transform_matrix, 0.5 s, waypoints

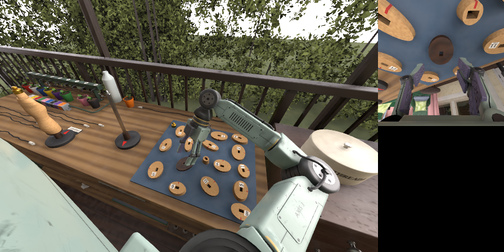R 498 231 65, -49 14 -86, -40 -91 8, 68. Base. Camera 227 44 509, 64 40 -66, 53 -85 0
matrix: 0.774 -0.403 -0.489 0.498 -0.388 -0.911 0.137 0.231 -0.501 0.083 -0.862 0.065; gripper: 0.068
base: 0.000 0.000 0.000

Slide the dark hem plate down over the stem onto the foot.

matrix: 0.770 -0.411 -0.489 0.496 -0.395 -0.908 0.142 0.229 -0.502 0.084 -0.861 0.031
